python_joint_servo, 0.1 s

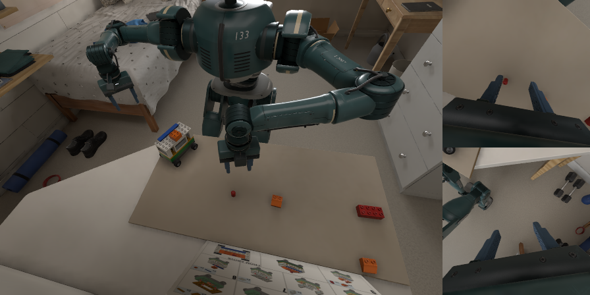R joints 120 105 -112 136 -90 100 -18, 259 -390 131, 0 0 -100, 77 -63 0, 69. L joints 96 39 -98 110 -87 84 -85, 420 132 107, 0 0 -100, -41 91 0, 56. Torso joints 308. Base. Camera 744 225 653, -56 -25 -79, -32 95 -7
right.servo_j([2.092, 1.834, -1.953, 2.379, -1.572, 1.747, -0.315])
right.gripper.move(0.069)
left.servo_j([1.672, 0.675, -1.718, 1.918, -1.520, 1.464, -1.487])
left.gripper.move(0.056)
torso.move(0.308)
base.move(0.000, 0.000, 0.000)

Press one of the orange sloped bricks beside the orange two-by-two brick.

left.servo_j([1.650, 0.785, -1.733, 1.911, -1.555, 1.458, -1.763])
